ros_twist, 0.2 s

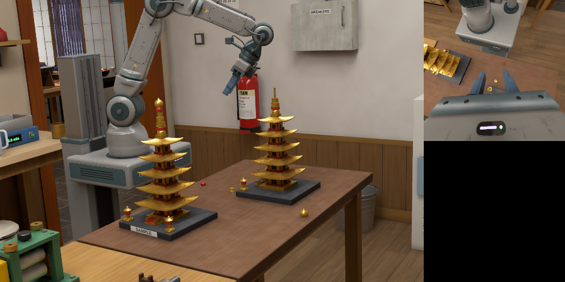R 365 189 361, -53 -21 -82, -35 94 -1, 40. Base. Camera 1440 -1442 631, -56 80 -22, 82 57 -6

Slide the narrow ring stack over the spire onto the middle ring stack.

twist: {linear: {x: -0.001, y: -0.001, z: -0.122}, angular: {x: -0.07, y: 0.16, z: 1.39}}
gripper: {position: 0.040}
cmd_vel: {linear: {x: 0.000, y: 0.000}, angular: {z: 0.00}}
